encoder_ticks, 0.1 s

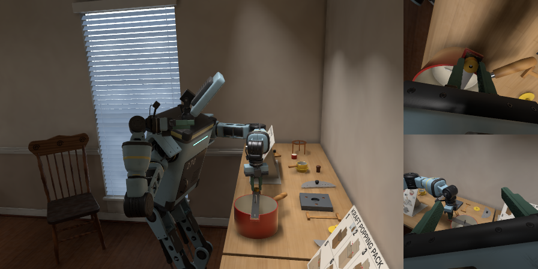R joints 60 63 50 140 -70 87 9, 255 -320 525, 81 58 -7, 57 -74 35, 110. L joints 109 5 -88 86 -91 93 -162, 456 -45 150, 1 0 -100, 89 46 1, 25. Torso joints 466. Base. Camera 872 -1453 838, -43 86 -27, 90 43 -5
2729,2767,2614,3642,1255,3041,2151,110,3285,2107,1052,3028,1015,3102,210,25,466,0,0,2048

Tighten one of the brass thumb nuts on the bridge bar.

2729,2766,2615,3642,1255,3042,2151,110,3287,2103,1051,3022,1018,3107,208,16,466,0,0,2048
